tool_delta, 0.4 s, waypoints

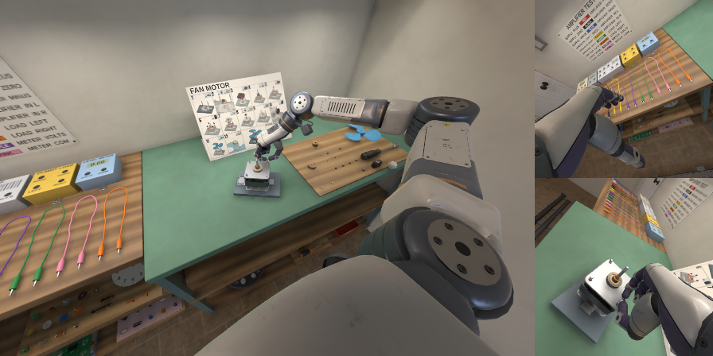R -2 434 495, -8 99 -7, -98 -9 -16, 0, tips 18 35 106, 19 55 107, 6 44 65, -10 41 57, -22 42 52. L -518 225 -49, 0 100 0, 59 0 -81, 96, tips 15 12 123, 21 -106 124, 4 -106 125, -13 -107 122, -28 -104 102. Base. Camera 529, 0 73 69, 100 0 0

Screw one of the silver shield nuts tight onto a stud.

R500498507500500500499t501502499i500497498m500500501r500500500l500500500 B500500500
